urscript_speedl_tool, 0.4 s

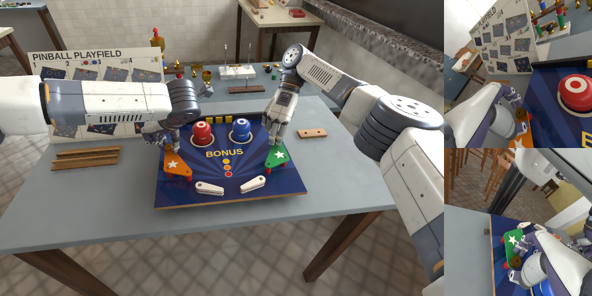R 172 437 502, -3 100 -3, -49 -4 -87, 33, tips 15 23 124, 24 70 125, 6 70 125, -10 40 66, -21 39 59. L -156 435 462, 0 100 1, 79 0 -61, 33, tips 15 -23 124, 24 -71 126, 6 -71 125, -10 -40 66, -21 -39 59. Base. Head -7 44. Camera 1330, 0 69 72, 100 0 0

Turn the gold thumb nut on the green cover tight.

speedl(in_tool([-0.001, -0.001, -0.001, 0.01, -0.01, -0.54]), a=5) # right
rq_move(168) # right
set_thumb([0.000, 0.000, 0.000]) # right
set_index([0.000, 0.000, 0.000]) # right
set_middle([0.000, 0.000, 0.000]) # right
set_ring([0.000, 0.000, 0.000]) # right
set_little([0.000, 0.000, 0.000]) # right
speedl(in_tool([0.000, 0.000, -0.001, 0.00, 0.01, -0.47]), a=5) # left
rq_move(168) # left
set_thumb([0.000, 0.000, 0.000]) # left
set_index([0.000, 0.000, 0.000]) # left
set_middle([0.000, 0.000, 0.000]) # left
set_ring([0.000, 0.000, 0.000]) # left
set_little([0.000, 0.000, 0.000]) # left
set_base([0.000, 0.000, 0.000])
set_head([0.00, 0.00])
